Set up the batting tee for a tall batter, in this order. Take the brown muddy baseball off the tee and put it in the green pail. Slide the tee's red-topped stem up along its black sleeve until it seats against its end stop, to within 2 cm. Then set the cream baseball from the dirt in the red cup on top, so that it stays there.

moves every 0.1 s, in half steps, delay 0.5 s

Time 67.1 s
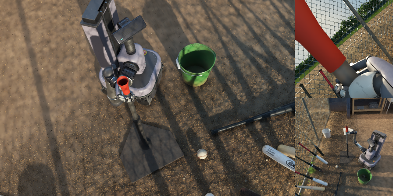C562 R451801410594496466466500406000t512536602i518549603m502541603r489546601e413879446

Rt500497500
Ri500498500
R497498503t500492500i500506500m500507500r500508500
R490498504t500484500i500515500m500515500r500514500
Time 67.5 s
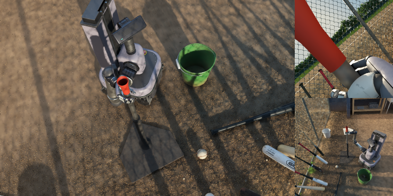C562 R451801410594497466466500406026t512522603i518564605m501557605r489558602e413879446

R476500510499500501500t500478500i500522500m500521500r500518500
R455502518t500480499i500520499m500520500r500518500
R438504533497500503500m500513500
R429510545496500504500t501494499r500507500e486510497
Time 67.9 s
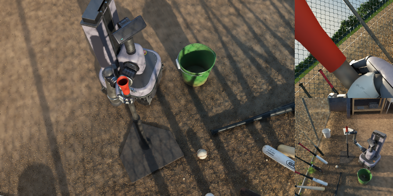C562 R451801410594497466466500406032t512517604i518562605m503562605r490562602e413879446

R439518561489502506500r500504500e487520493
R461528576483504506500t500499500
R488538582478506506500
R512546586473506505500
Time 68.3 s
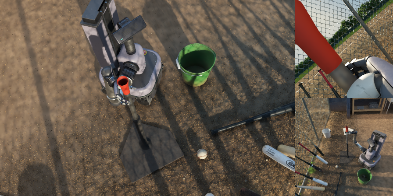C562 R447801412594497466466500406081t512493604i518586605m503586605r489584602e411879446

R533552581473506505500
R550558575475506506500
R561564567479504508500
R569570555483502509500
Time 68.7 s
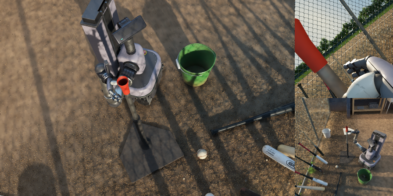C562 R438804420594498465465494406081t513489603i518589604m503589605r489590602e409882445

R577576541490500510500
R583584526497498511500
R587590511505496513500
R589596497512494514500
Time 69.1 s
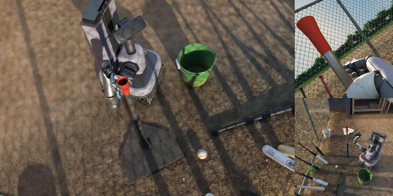C562 R443813434592494462461478410081t512489603i518589604m503589605r489590602e406891442

R592600485519492515500
R593602475523492516500
R593604470526492516500
R591604465529492516500
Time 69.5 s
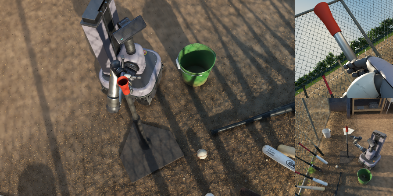C562 R455825440592497461462472412081t512489603i518589604m503589605r489590602e404898441

R591606463530492518500
R593606464530492518500
R593608467530494518500
R591608471530496515500
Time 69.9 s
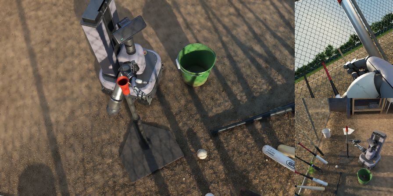C562 R469842438593508465468478408081t512489603i518589604m503589605r489590602e403903441

R593610475530496515500
R591610480527498515500
R593612484524498515500
R590612487523500516500
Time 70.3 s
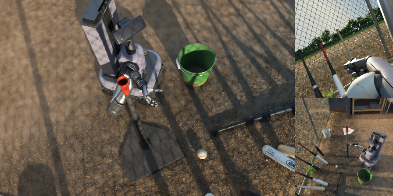C562 R484859432593522472473490404081t512489603i518589604m503589605r489590602e404905440

R590614489520500517500
R589614491517502517500
R587616490515504517500
R586618491512504517500
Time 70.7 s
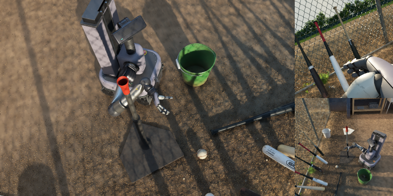C562 R499877428592534478475504403081t512489603i518589604m503589605r489590602e407904439

R583618491507504515500
R582620490503504517500e575500500
R579620487500504517500e581508502
R577624486498504520500e584514505
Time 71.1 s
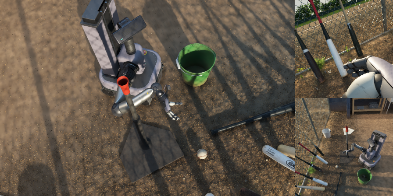C562 R512893427589543482475511404081t512489603i518589604m503589605r489590602e413903439

R572624483495504520500e585518509
R567626479492502520500
R560628472491502519500
R552630466489498520500
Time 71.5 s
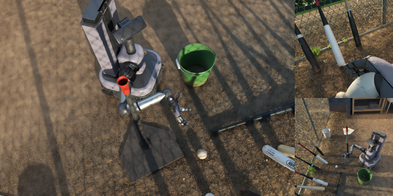C562 R525913425584551482471514405081t512489603i518589604m503589605r489590602e424900438

R539630457488496519500
R520628447488492519500
R500622436488486516500
R477616426489480514500
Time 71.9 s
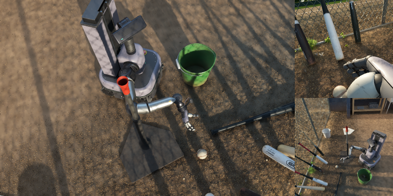C562 R537933422577560479468509406081t512489603i518589604m503589605r489590602e438903439

R460608415490476510500
R448602409492472509500
R454592415494474506500
R470584430496478504500
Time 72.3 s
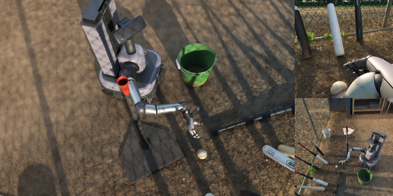C562 R544957414570567477470499405081t512489603i518589604m503589605r489590602e449909442

R490566452499484501500
R502544472
R505522486
hold
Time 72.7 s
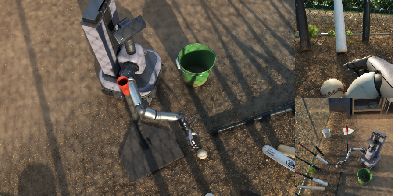C562 R539975401569570482483492402081t512489603i518589604m503589605r489590602e445915441

hold
hold
hold
hold
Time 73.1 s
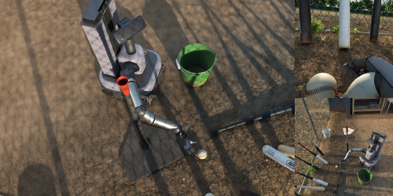C562 R536985393569571487491491401081t512489603i518589604m503589605r489590602e447919442

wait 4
R511508497
R524520492499500499500
R539534491497498497500
R548542488496498496500
R548542490
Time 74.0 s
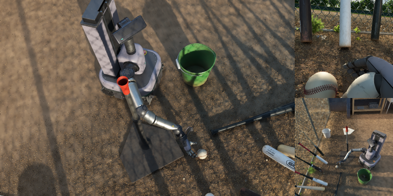C562 R537986393569571488492491401081t512489603i518589604m503589605r489590602e448920443

R544538492496500496500
R534528494
R524520495t500506501i500494501m500496500r500496500
R514510497499500499500t500507501i500492501r500495500
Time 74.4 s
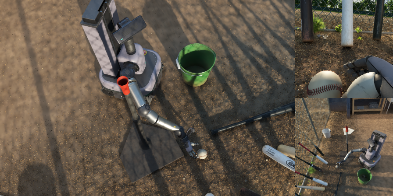C562 R541990391570570488492490401081t512489603i518589604m503589605r489590602e452923445

R508504500i500493501m500495500
Ri499500500m500495500r500496500
R503500500t500497500m500495500r500496500
Rt500498500i500498500m501500500r500494500
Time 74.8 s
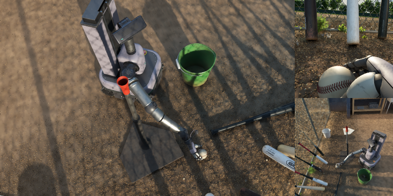C562 R548996390571569487492489401081t512490603i518587605m503588605r489589602e464934456

Rt500512503i500490501m500497500r500495500
Rt501529503i500482501m500492500
Rt501539500i499477500m500489500
Rt501533499i499476500m500489500
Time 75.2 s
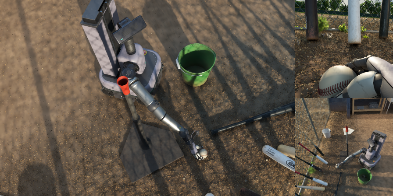C562 R549997390572568487492488401077t513494604i518584605m503583605r489583602e467937459

Rt501532498i499473499m501486499r500497500
Rr500496500
Rr500498500
Rr500495500
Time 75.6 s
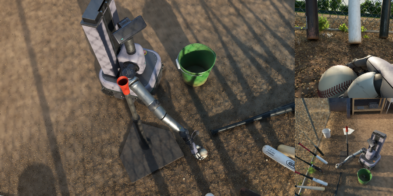C562 R549998390572568487492489401066t513502606i518580605m503581605r489578602e467938460

R499494499
hold
hold
hold
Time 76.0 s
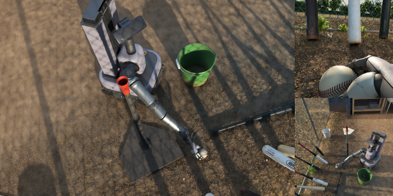C562 R549998390572568487492489401065t512502606i518578606m503580605r489576602e467938460

Rt503533498i499476499
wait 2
R500494500
R500486500e500494503
R500474500e500480503
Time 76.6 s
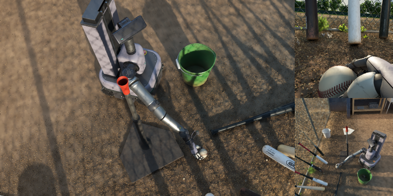C562 R549997389572568487492488401065t512502606i518578606m503579605r489575602e467937460

R500458500e500466503
R500444500e496446493
R500430500e488428480
R500432500e490428482
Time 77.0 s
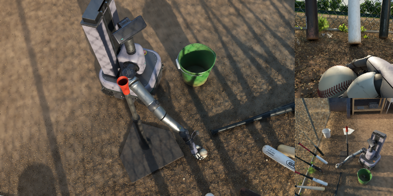C562 R549997389572568487492489401065t513501606i518578606m503579605r489575602e467937459

R499438501e494438489
R499442501t500533498m500489500r500498500e496442496
R500442500e500446500
R500444500e501448501
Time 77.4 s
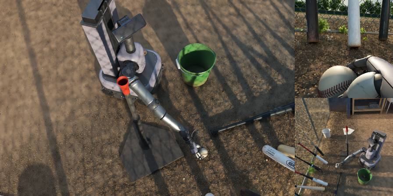C562 R549992389572568487492489401065t513501606i518578606m503579605r489575602e467932459

R500444500e499446499
R500448500e501450501
R499448501e500452500
R499444501e499446499
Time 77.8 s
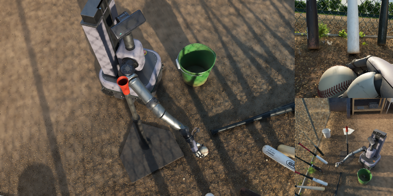C562 R549982389572568486492488401065t513501606i518578606m503579605r489575602e465922457

R499440501e499444499
R500438500e499442499
R500444500e502448504
R500444500e500446500
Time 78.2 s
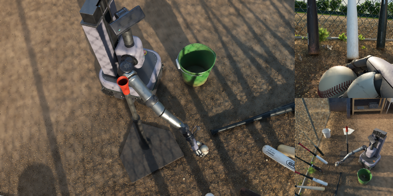C562 R549973389572568487492488401064t512502606i517578606m503579606r489575602e465911457

R500446500e500452503
R500444500e500448500
R499448501e502452504
R499456501e510464518
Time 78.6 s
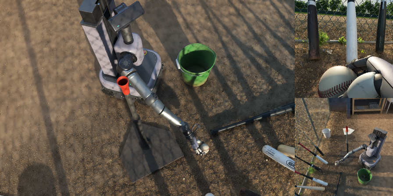C562 R549965389572568487492489401064t512502606i517578606m503579606r489575602e465904457

R499468501e510478518
Rt501532498r501497500e507492513
hold
hold
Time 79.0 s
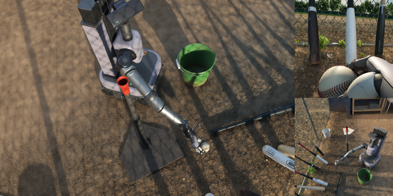C562 R549956389572568487492489401064t512502606i517578606m503579606r489575602e465894457

hold
hold
R501490499501502499500
R503480500
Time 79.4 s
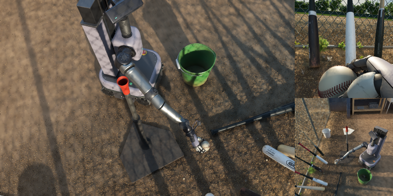C562 R549952389572568487492489401065t512501606i517578606m503579606r489575602e467892460

R506454497506508497500
R510426496508512497500
R510394496510518496500
R508372497507518496500
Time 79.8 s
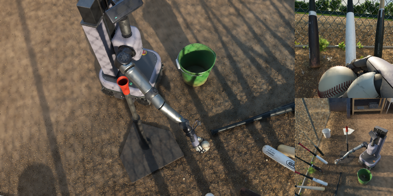C562 R549952389572568487492489401065t512501606i517577606m503579606r490575602e467892460

R504356498506518494500
R501350501503516494500
R497348503500514494500t502532498r500497500
R493348504497512494500
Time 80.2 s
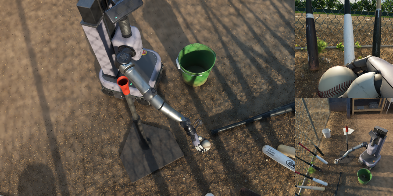C562 R551942389572568485486492401065t512501606i517577606m503579606r490575602e464884454

R489348506496512496500
R487350507494510494500
R483350509494510494500
R480350509493510493500
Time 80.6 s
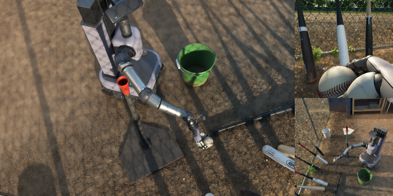C562 R551923388572566480478495403065t512501606i517577606m503578606r490575602e460873449

R478350512491508495500
R475352512490508493500e467458494
R473352513490506493500
R471354513490506493500
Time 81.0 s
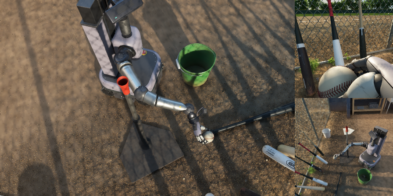C562 R549896389573563473470493405064t512501606i517577606m503578606r489574602e453859444

R466352515488506492500
R462354516488506492500
R458356518488504492500
R457358519487504493500
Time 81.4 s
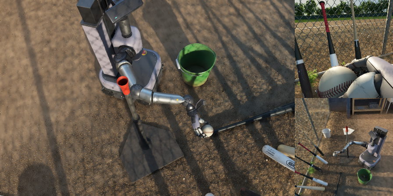C562 R546875390573560468466490406064t512501606i517577606m503578606r489574602e449853444

R454358519487504493500t503531499r500498500e475468503
R450360521488504492500
R445362522487504490500
R443364523488502489500
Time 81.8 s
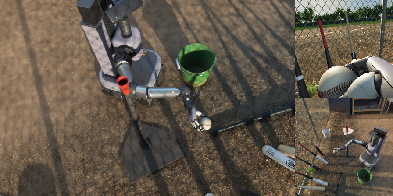C562 R541852392574555462463486408064t512501606i517577606m503578606r489574602e445846443

R438366524488502489500
R434368526488502489500
R430370527487502490500
R427372527488500489500e473476508
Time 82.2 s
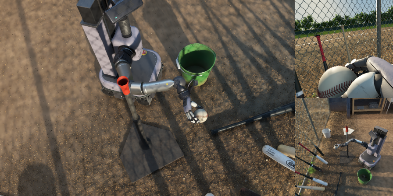C562 R534830395576549457460482410065t513501606i517577606m503578606r489574602e440840444

R424374527488500489500
R421376527488500489500
R417378529487500488500t501531499r500499500
R413382530488500486500
